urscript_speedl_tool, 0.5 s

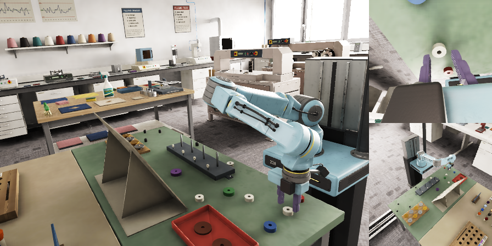R 268 449 609, 0 100 0, -53 0 85, 38. Base. Camera 481, -2 29 96, 100 8 0

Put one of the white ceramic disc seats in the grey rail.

speedl(in_tool([0.002, 0.006, 0.026, 0.00, 0.00, 0.00]), a=5)
rq_move(120)
set_base([0.000, 0.000, 0.000])
